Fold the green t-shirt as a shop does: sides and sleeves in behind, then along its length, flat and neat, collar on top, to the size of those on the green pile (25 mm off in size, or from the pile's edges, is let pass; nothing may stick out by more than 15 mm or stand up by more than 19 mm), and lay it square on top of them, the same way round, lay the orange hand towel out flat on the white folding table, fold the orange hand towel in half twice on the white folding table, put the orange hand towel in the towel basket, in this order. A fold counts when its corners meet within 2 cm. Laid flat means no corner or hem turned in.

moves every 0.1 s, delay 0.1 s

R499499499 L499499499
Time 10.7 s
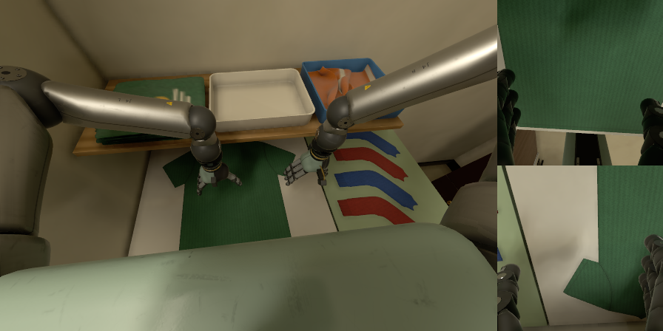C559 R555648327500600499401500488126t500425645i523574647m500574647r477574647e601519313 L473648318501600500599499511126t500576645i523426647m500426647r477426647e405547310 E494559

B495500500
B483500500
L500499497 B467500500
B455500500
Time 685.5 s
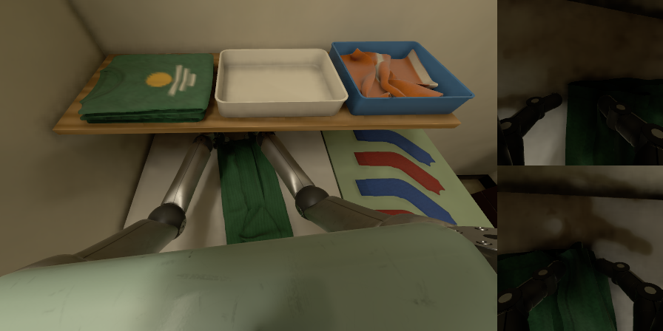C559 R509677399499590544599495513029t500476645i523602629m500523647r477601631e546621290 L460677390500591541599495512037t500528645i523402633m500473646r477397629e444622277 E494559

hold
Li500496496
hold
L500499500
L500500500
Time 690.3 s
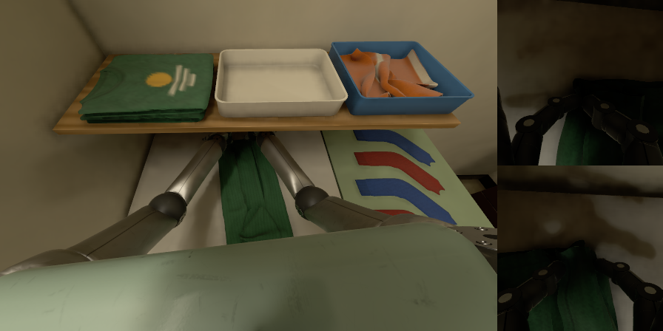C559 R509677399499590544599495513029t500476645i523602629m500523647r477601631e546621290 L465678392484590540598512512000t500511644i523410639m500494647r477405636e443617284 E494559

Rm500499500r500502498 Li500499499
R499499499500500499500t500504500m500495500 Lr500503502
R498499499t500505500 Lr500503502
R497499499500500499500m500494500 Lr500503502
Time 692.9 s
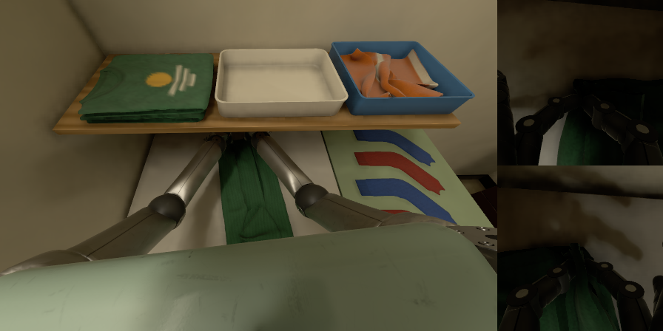C559 R508676398503589546599490513000t500490646i523586641m500508648r477585642e547621291 L465677391485590541599512511000t500511644i523416643m500494647r477414642e442619281 E494559

R512493496503499502500i500494503r500494503 L499490495504503498500
R512492496503499502500 L499491494504503498500
R512491495504500502500i500497501r500497501e513506491 L499491493504503498500
R512491494504500502500 L500491492505503499500
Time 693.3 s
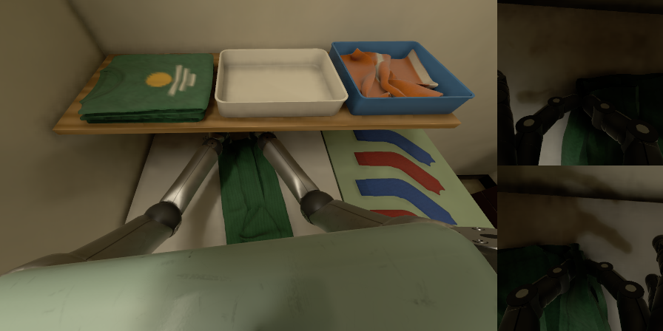C559 R513672397501587550599491514000t500490646i523579645m500508648r477579645e553624286 L464673389489588547599509507000t500511644i523416643m500494647r477414642e439623276 E494559

R512492493504500502500 L501491491505503499500
R511492493504500502500 L500492490505503498500
R510493492504500501500 L500493490505502498500
R510494492503500501500 L500494490504502499500
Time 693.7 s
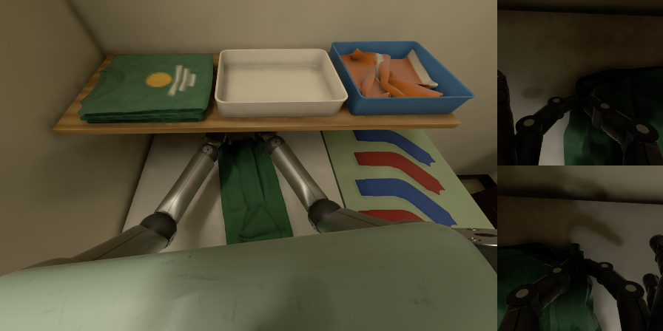C559 R518669394498584555599493513000t500490646i523578645m500508648r477577645e557628280 L464670385493584553600506503000t500511644i523416643m500494647r477414642e435627269 E494559

R509495492503500502500 L500494491504502499500m500544463
R508495492503499502500 L500494491504502499500
R506496494 L500496493502502499500
R503497497501500500500
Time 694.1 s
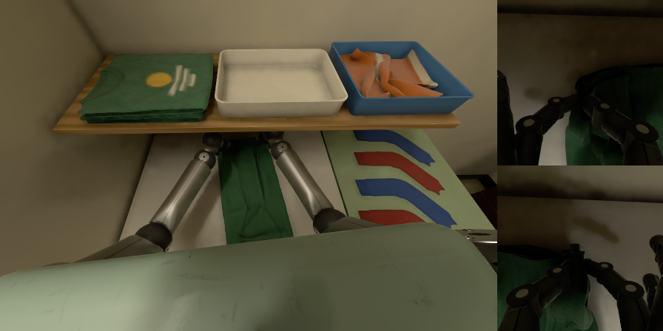C559 R521667391496581558599495514000t500490646i523578645m500508648r477577645e560630276 L464668382496581558600505501000t500511644i523416643m500494647r477414642e433628265 E494559

R500499499 L500499499
hold
hold
hold
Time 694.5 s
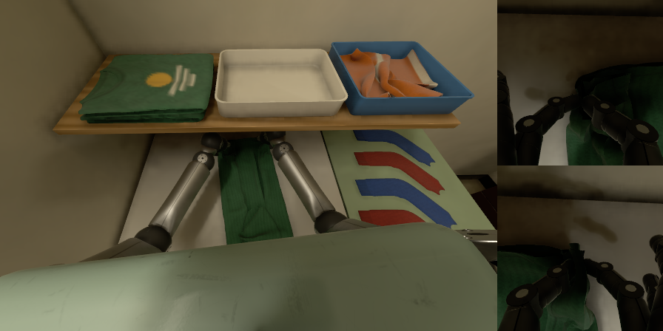C559 R522667391496581559599495514000t500490646i523578645m500508648r477577645e560630275 L464667382497581558600504500000t500511644i523416643m500494647r477414642e433629264 E494559

hold
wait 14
R502494494503500501500 L498494493504500499500
R505489488506500502500 L496489486507500498500
R506487485507500502500 L495486482507500498500
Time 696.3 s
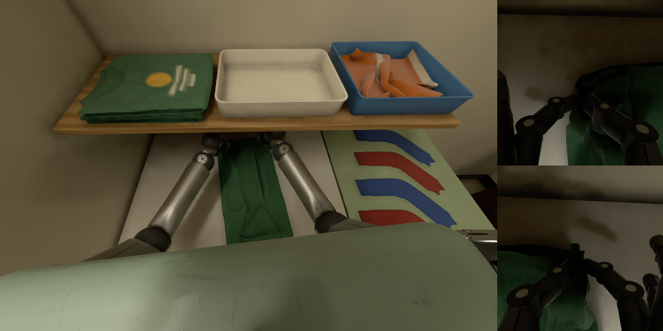C559 R522666390496580560599495513000t500490646i523578645m500508648r477577645e561630273 L464667380497580560600503500000t500511644i523416643m500494647r477414642e432629262 E494559

R506487485508501503500 L495486483508500498500
R506487486508501503500 L496487484508500497500e484504479
R507487487508500503500 L495487484508500497500e483503479
R507486486508500503500 L494485482509500498500e484502477
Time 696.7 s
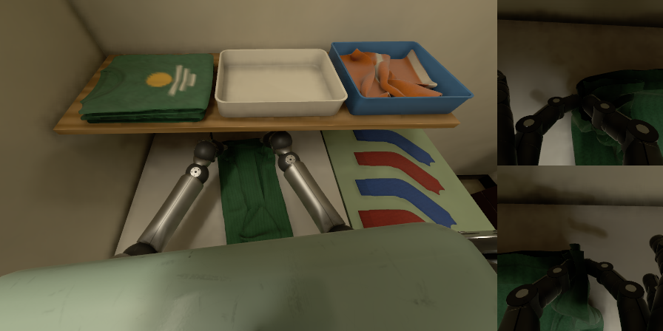C559 R525660384493571570599498512000t500490646i523578645m500508648r477577645e568633262 L462660373500572570600499500000t500511644i523416643m500494647r477414642e424632250 E494559

R507486484509500503500e518501480 L495485482510500498500e484501477
R505485482510500502500 L498484482510499498500e483499481
R504485482510500501500 L500484482510498499500
R502484483510500501500 L502484482510497500500
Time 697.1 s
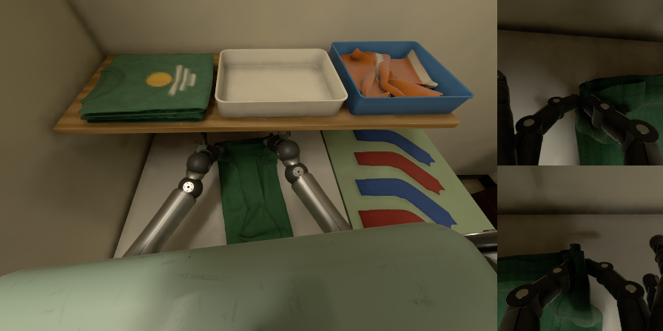C559 R527653377490561579599500513000t500490646i523578645m500508648r477577645e577633254 L460653366502561579600496501000t500511644i523416643m500494647r477414642e416632241 E494559

R502484483510499501500t500534477 L502484483511497500500
R502484482511499502500 L502484482511497500500
R502484481512499502500 L503484481511497501500
R503483482512499501500 L503484482511497501500
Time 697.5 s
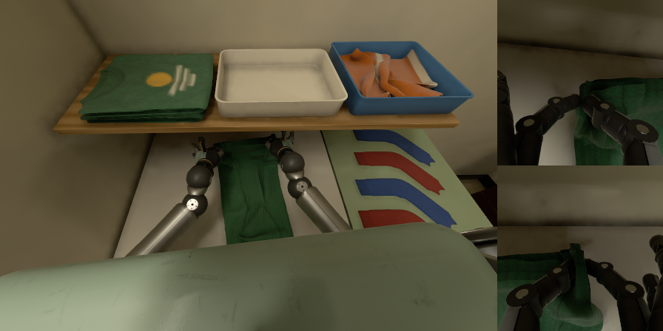C559 R528647371488550586599500514000t500490646i523578645m500508648r477577645e581632247 L461647359499549587600496504000t500511644i523416643m500494647r477414642e414631237 E494559

R503484483511499501500 L503484483511497500500e503501487
R502485484510499501500 L503485484511497500500e503501487
R503485484510500501500 L503485484511497500500e505501487
R503486484510500501500 L503486484510497500500
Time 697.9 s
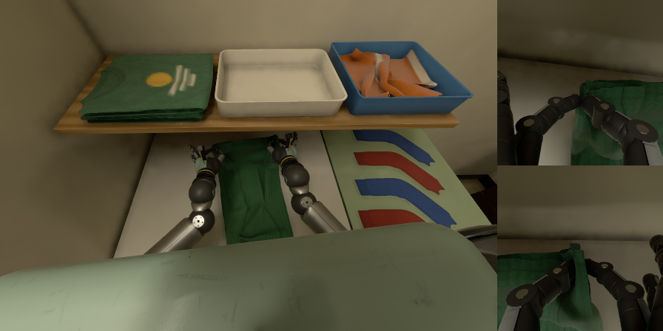C559 R529640364486535593599500515000t500490646i523578645m500508648r477577645e586631238 L462640352495535594600496507000t500511644i523416643m500494647r477414642e415632231 E494559

R503487485510499501500 L503486485510497500500
R503487486509499501500 L504487486510497500500
R503487487509499501500 L503487488509498500500
R503488488509499501500 L503488488508498500500
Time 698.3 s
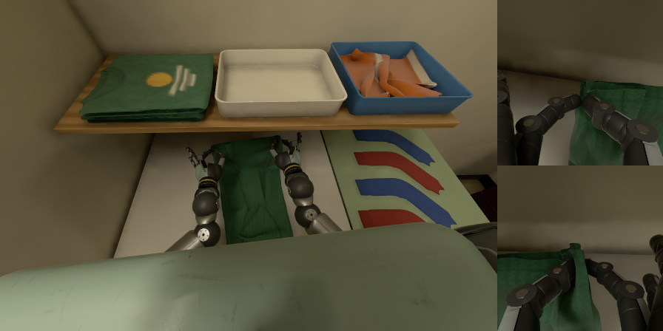C559 R530634358485521596599499516000t500490646i523578645m500508648r477577645e589629231 L463634346491521597599494511000t500511644i523416643m500494647r477414642e417633225 E494559

R503490489508499501500 L503489488508498500500
R503489489508500501500 L504489489508498500500
R502490490507500501500 L503491490508498500500
R501494493505500501500 L501494494
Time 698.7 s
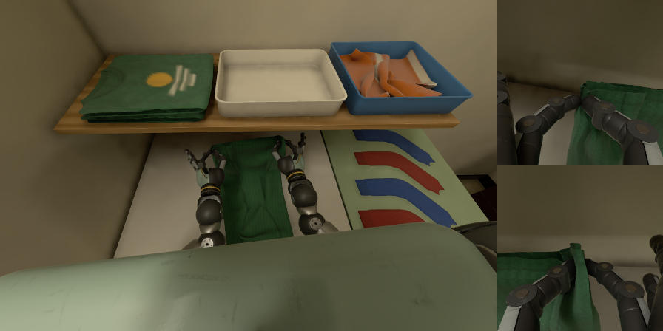C559 R532629353483509598599498517000t500490646i523578645m500508648r477577645e593626226 L465629342488509599599493513000t500511644i523416643m500494647r477414642e419633222 E494559

R500498497502500500500
L499499499
hold
hold
